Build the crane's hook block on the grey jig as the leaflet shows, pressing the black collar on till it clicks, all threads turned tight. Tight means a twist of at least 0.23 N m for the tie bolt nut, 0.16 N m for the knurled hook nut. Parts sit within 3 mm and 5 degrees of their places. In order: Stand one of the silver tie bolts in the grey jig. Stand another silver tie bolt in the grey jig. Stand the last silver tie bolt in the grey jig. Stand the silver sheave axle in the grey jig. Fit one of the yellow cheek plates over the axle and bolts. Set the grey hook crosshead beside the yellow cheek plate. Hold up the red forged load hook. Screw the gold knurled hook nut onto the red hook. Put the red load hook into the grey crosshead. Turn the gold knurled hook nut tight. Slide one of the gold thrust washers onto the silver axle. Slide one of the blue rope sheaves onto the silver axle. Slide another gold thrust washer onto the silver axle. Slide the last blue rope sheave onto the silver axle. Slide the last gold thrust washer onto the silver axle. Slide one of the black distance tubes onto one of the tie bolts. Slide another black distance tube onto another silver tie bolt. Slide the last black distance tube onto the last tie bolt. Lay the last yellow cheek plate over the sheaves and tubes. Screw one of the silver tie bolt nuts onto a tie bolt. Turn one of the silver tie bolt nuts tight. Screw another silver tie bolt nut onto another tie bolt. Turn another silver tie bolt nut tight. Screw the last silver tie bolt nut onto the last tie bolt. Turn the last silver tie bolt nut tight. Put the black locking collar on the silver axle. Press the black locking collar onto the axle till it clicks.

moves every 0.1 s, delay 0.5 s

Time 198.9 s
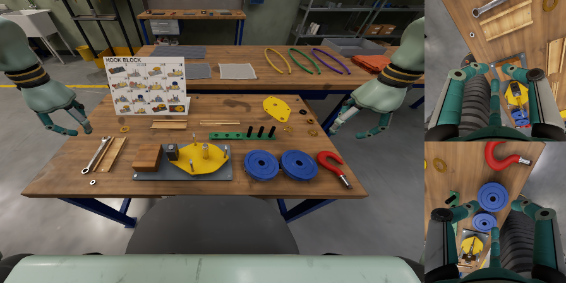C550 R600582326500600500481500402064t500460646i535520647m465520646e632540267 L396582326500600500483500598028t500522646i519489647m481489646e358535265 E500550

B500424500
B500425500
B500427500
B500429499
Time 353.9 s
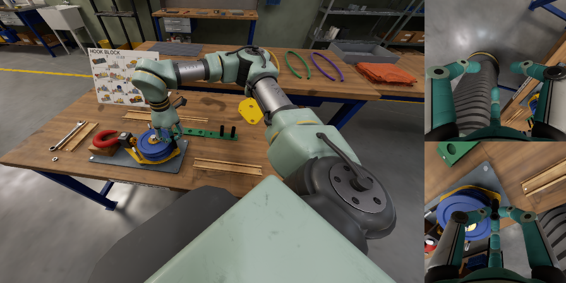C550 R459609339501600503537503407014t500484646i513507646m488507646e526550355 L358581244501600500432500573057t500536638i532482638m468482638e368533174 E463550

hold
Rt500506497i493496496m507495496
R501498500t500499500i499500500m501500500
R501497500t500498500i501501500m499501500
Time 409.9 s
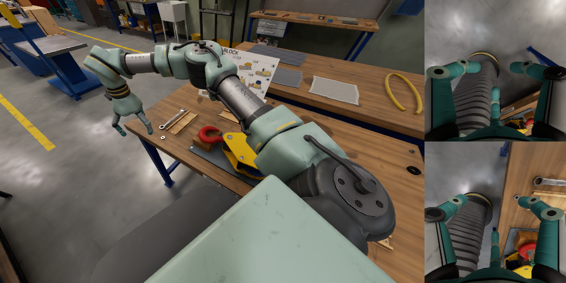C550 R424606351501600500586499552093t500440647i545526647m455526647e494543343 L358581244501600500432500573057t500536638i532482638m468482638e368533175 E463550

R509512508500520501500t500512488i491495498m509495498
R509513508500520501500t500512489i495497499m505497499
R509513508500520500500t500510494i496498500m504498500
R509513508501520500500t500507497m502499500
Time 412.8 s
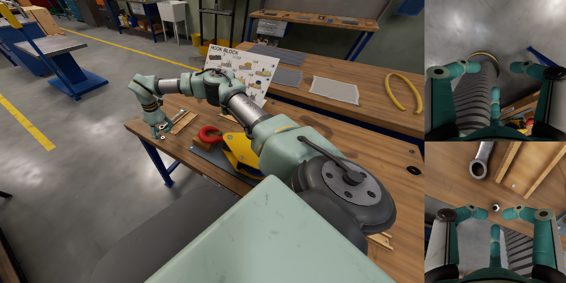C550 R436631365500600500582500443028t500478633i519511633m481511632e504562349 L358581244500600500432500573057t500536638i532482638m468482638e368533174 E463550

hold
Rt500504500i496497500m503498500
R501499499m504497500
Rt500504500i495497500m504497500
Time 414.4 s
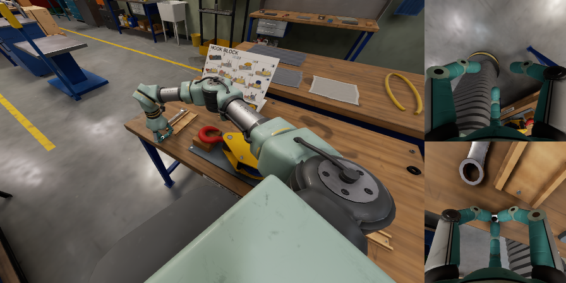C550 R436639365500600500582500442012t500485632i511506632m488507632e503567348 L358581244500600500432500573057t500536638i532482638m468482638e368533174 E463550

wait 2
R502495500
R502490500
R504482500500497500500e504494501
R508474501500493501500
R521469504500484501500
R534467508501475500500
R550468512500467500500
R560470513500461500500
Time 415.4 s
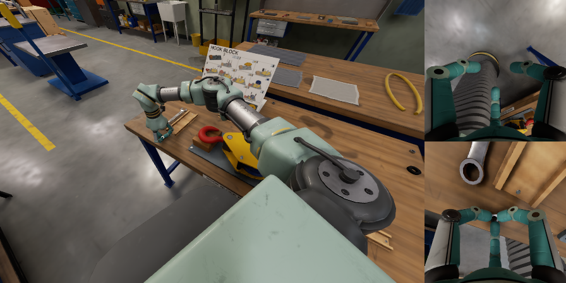C550 R436638365500600500582500442011t500485632i511506632m488506632e503566348 L358581244501600500432500573057t500536638i532482638m468482638e368533174 E463550

R567473512500459500500
R570476510500457500500
R572479507500457500500
R572480504500457499500 L501499499
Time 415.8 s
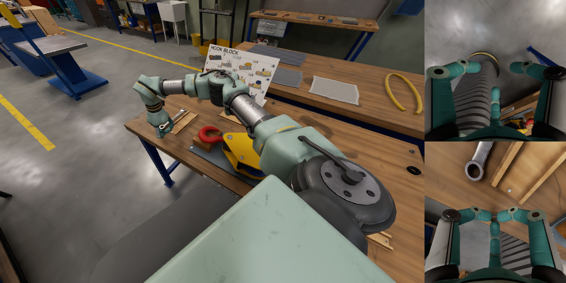C550 R440630366500600500588500453011t500485632i511506632m488506632e509562351 L358581244501600500432500573057t500536638i532482638m468482638e368533174 E463550

R573482500500457499500
R572482497500457499500
R573484493499457500500
R572484490499457500500t500505496m505496495
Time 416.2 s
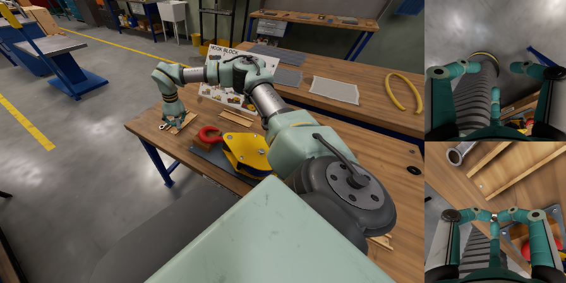C550 R459622370499600500600501494011t500485632i511506632m488506632e528554355 L358581244501600500432500573057t500536638i532482638m468482638e368533174 E463550

R572485485499457500500
R571486481500457499500
R570487477500457499500
R568488473500457499500
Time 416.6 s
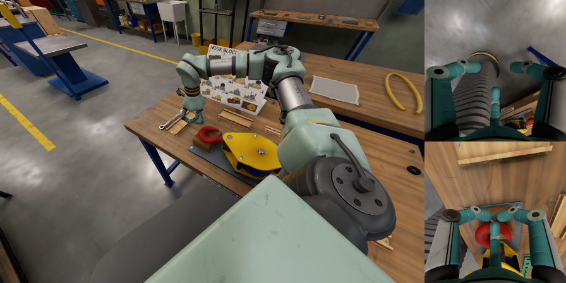C550 R481616372500600501592500540011t500485632i511506632m488506632e550548355 L358581244501600500432500573057t500536638i532482638m468482638e368533174 E463550

R566489469500457500500
R564490465500457500500
R560492463500459500500
R554495462500461499500
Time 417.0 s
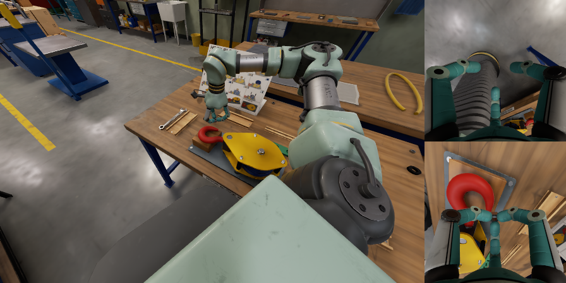C550 R504611368499600500564500577011t500485632i511506632m488506632e572545349 L358581244500600500432500573057t500536638i532482638m468482638e367533174 E463550

R543499467500468499500
R532502474500475499500
R519502484499485499500
R510501492499492499500
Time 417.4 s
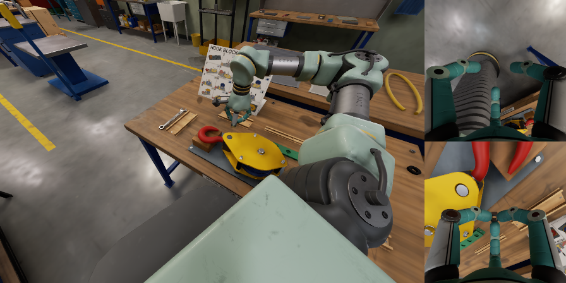C550 R525608360499600501523500597011t500485632i511506632m488506632e592547338 L358581244500600500432500573057t500536638i532482638m468482638e367533174 E463550

hold
hold
R500499499
hold
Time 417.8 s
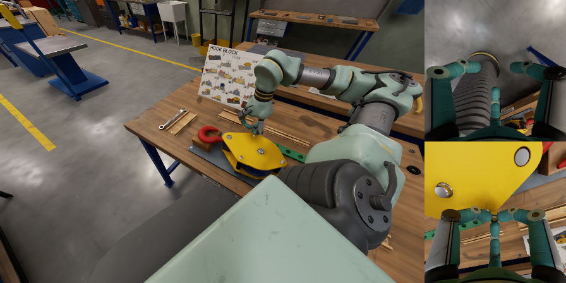C550 R539607349499600501486499599011t500485632i511506632m488506632e606555326 L357581244500600500432500573057t500536638i532482638m468482638e367533175 E463550

R500502499
R501506500
R501510500
R501511500
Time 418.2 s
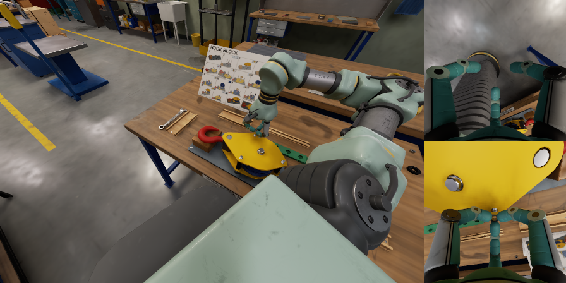C550 R542608347500600500478500598011t500485632i511506632m488506632e608556324 L357581244500600500432500573057t500536638i532482638m468482638e367533175 E463550

R501509499t500505497i495496497m505495496
hold
hold
hold
hold
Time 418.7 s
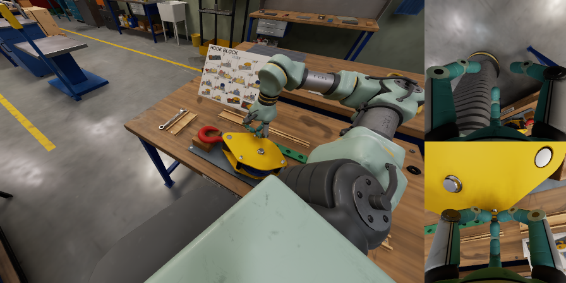C550 R542610348500600500479500598011t500485632i511506632m488506632e608556324 L357581244500600500432500573057t500536638i532482638m468482638e367533175 E463550

R502503500500522500500i493496496m506495496
R502503499500544500500t500506497i493495495
R502503499500563500500
R502503498500571500500
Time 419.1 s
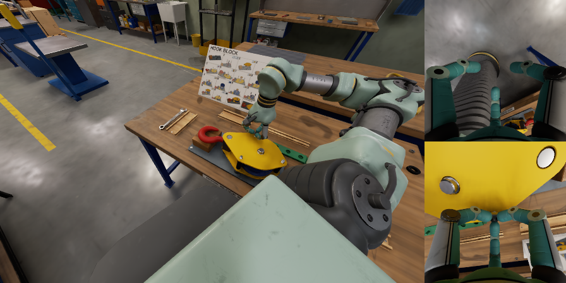C550 R542611348500600500479500598012t500485631i511506632m488506631e608557325 L357581244500600500432500573057t500536638i532482638m468482638e367533175 E463550

R502503498500574500500m506494496
R502503498500574500500
R502503498500574500500
R502503497500574501500
R501503497500575501500
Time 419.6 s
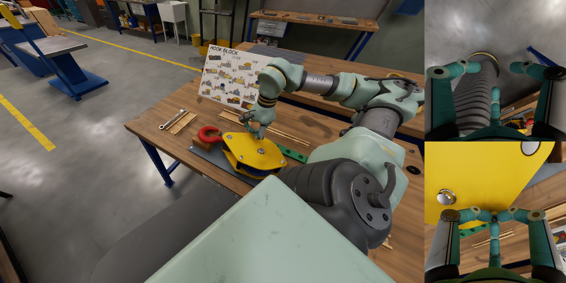C550 R542611348500600500512500599012t500485631i511506632m488506631e608557324 L357581244500600500432500573057t500536638i532482638m468482638e367533175 E463550

R501503497499575501500
R500503497499575500500
R500503498499574500500
R499503498499574500500
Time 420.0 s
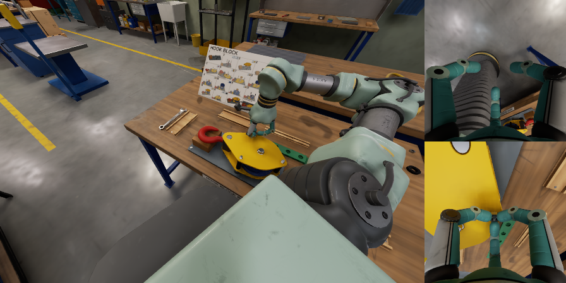C550 R542611348500600500579500562012t500485631i511506632m488506631e608557324 L357581244500600500432500573057t500536638i532482638m468482638e367533175 E463550

R499503498500574500500
R499503498500574500500
R499503499500574500500
R499503499499574500500
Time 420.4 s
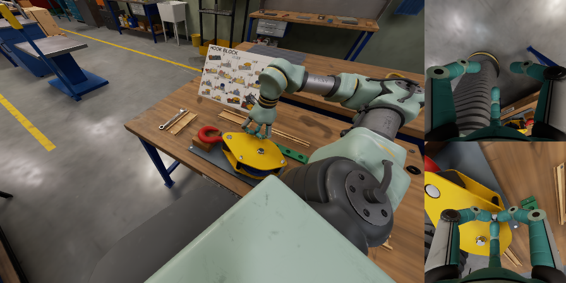C550 R542611347499600500599501487012t500485631i511506632m488506631e609557324 L357581244500600500432500573057t500536638i532482638m468482638e367533175 E463550

R499503499499574500500
R499503500499574500500
R499503500500574500500
R499503501500575500500
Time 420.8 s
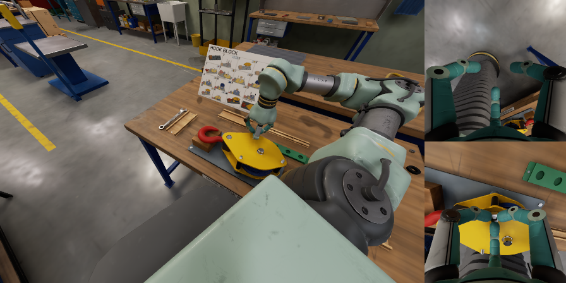C550 R542611347500600500560501420012t500485631i511506632m488506631e608556324 L357581244500600500432500573057t500536638i532482638m468482638e367533175 E463550

R499503501500575500500
R500503501499574500500
R500503502499574500500
R500503502500574500500
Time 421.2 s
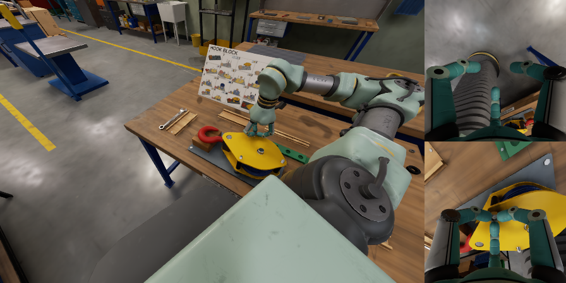C550 R542611347500600500485500401012t500485631i512506632m488506631e608556324 L357581244500600500432500573057t500536638i532482638m468482638e367533175 E463550

R501503502500575500500
R501503501500574500500
R502503501500571501500t500505498i495496497m505496497
R502503501500552501500t500502499i498499499m502499499
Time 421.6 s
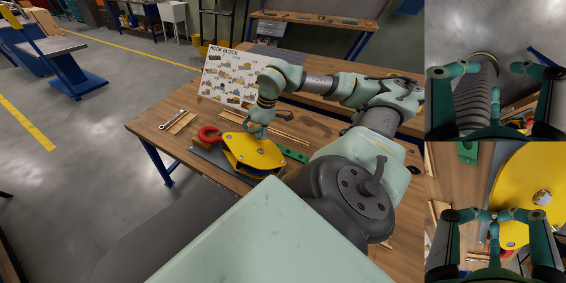C550 R541611347500600500419500441012t500485631i512506632m488506631e608556325 L357581244500600500432500573057t500536638i532482638m468482638e367533176 E463550

R502503500500531500500t500499500i501500500m499500500
R501503500t500498500i502501500m498501500
Rt500496500i503502500m497502500
Rt500495501i504503501m496502501
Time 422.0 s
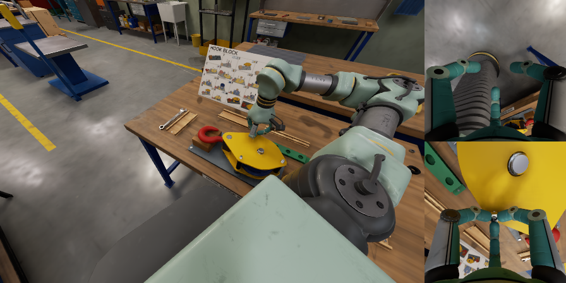C550 R541611348500600500401500517012t500484631i511505632m488505631e608556325 L357581244500600500432500573057t500536638i532482638m468482638e367533176 E463550

Rm497502500
Rt500499500i503502500m497502500
R501498499500496500500i502502500m498502500
R500498499500478500500t500500501i502502500m499502501
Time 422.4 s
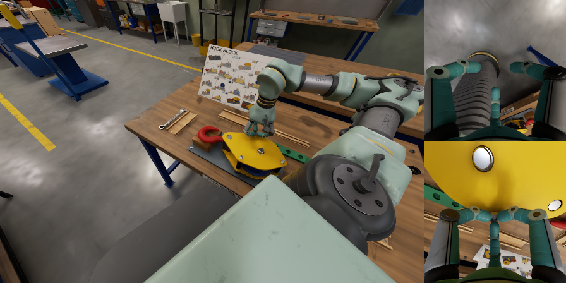C550 R542612348500600500418500558013t500483631i512506631m487506631e608556325 L357581244500600500432500573057t500536638i532482638m468482638e367533175 E463550

R500498499500456500500
R499499498500437500500m499501501
R500499498500428500500
R500499498500426500500
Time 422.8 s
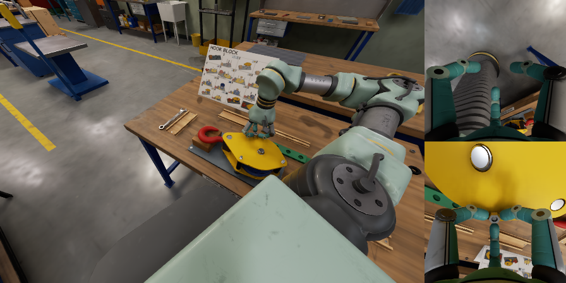C550 R542612348500600500419500559022t500479632i516508632m483508631e608556324 L357581244500600500432500573057t500536638i532482638m468482638e367533175 E463550

R500498498500425501500
R500499497500425500500
R500499497500424500500e500501500
R501499498501424500500
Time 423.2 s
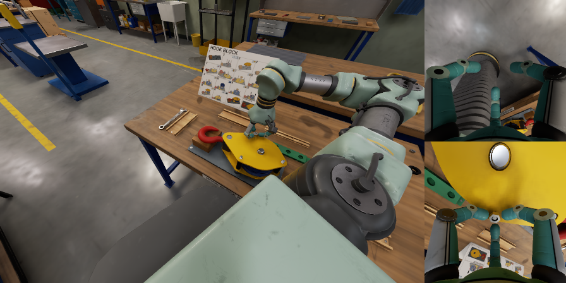C550 R541612348500600500404500527025t500479633i518510632m482510632e608556324 L357581244500600500432500573057t500536638i532482638m468482638e367533175 E463550

R501499498500424500500
R502498498500425500500
R502499498500425500500e500500500
R502499498500425500500e501500499
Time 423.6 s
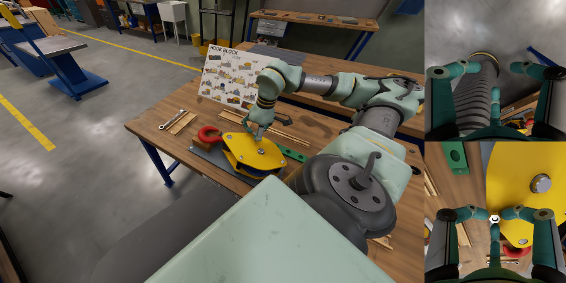C550 R541612347500600500414500450026t500479633i518510632m482510632e608556324 L357581244500600500432500573057t500536638i532482638m468482638e367533175 E463550

R501499499500424500500e501500499
R501499499500424500500e500500500
R501499500500424500500e500500500
R502499500500425500500e500501500
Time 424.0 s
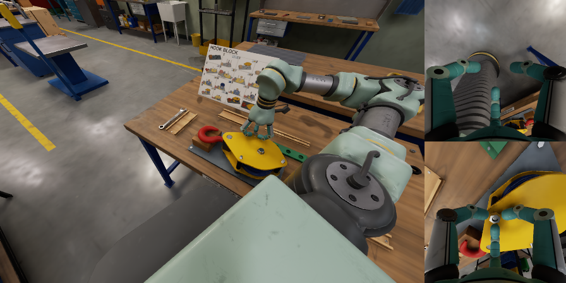C550 R541612347500600500477500403026t500479633i518510632m482510632e608556324 L357581244500600500432500573057t500536638i532482638m468482638e367533175 E463550

R502498500500425500500e501501499
R502498500500425500500e501501499
R501498500500424500500e500500500
R501499500500424500500e500500500
